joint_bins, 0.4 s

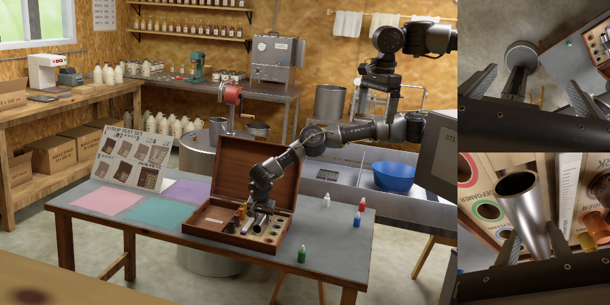R joints 77 32 -132 42 -69 14 -121, 507 -572 65, -28 -31 -91, 74 -68 0, 42. L joints 159 -17 -138 70 -17 83 -152, 452 -70 653, 0 0 -100, 0 -100 0, 110. Torso joints 861. Base. Camera 1311 874 924, -38 -87 -32, -92 38 6

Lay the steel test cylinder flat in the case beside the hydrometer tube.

123 125 126 120 131 131 127 83 128 128 128 128 128 128 128 255 128 128 128 128
